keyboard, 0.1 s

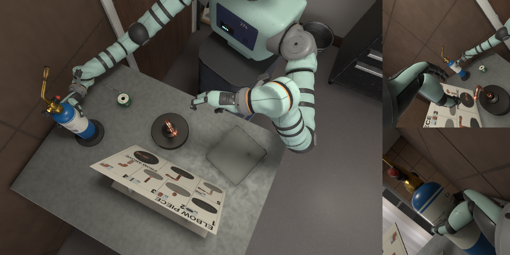R -439 798 305, 48 -11 -87, -87 -1 -49, 65, tips 13 4 105, 17 86 105, 3 79 106. L 37 606 264, -34 94 5, 93 35 -13, 53, tips 13 -7 104, 17 -72 105, 3 -72 105. Base. Camera 979, -1 95 32, 100 1 0

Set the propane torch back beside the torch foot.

R> f1 x15 thumb -3 -19 5 index 0 9 -1 middle 0 8 1
